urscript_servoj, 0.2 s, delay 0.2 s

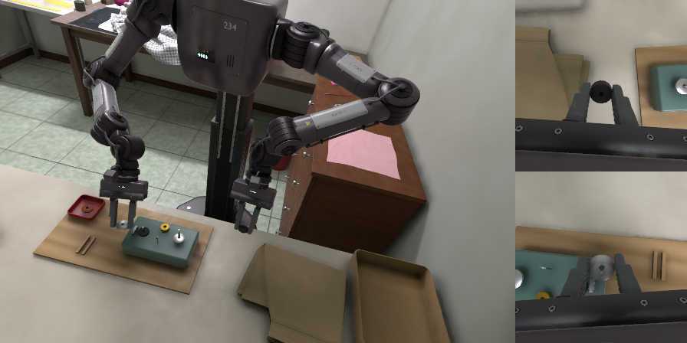R joints 23 32 -46 100 -35 -55 -110, 542 -78 134, 55 18 -81, 30 -95 0, 33. L joints 82 68 -108 126 -48 -43 132, 458 242 194, 53 3 -85, -1 -100 -4, 27. Torso joints 859. Camera 937 317 840, -73 -11 -67, -30 94 17
servoj([0.4073, 0.5585, -0.7966, 1.7493, -0.6132, -0.9648, -1.9150]) # right
rq_move(177) # right
servoj([1.4314, 1.1850, -1.8850, 2.1915, -0.8408, -0.7471, 2.3090]) # left
rq_move(193) # left
set_torso([0.859])

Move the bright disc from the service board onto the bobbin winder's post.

servoj([0.4618, 0.4171, -0.9007, 1.7455, -0.6690, -0.9996, -1.9801]) # right
rq_move(192) # right
servoj([1.4313, 1.1860, -1.8851, 2.1921, -0.8404, -0.7467, 2.3083]) # left
rq_move(220) # left
